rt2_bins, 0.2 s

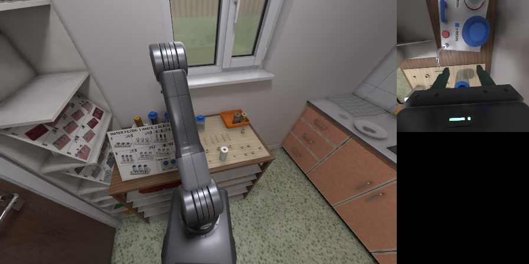R 660 142 216, 0 -1 -100, 97 26 0, 66. Base. Camera -87 3 777, 69 2 -72, 2 -100 0

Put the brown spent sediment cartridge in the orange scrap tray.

0 124 166 128 128 128 128 102 128 128 128
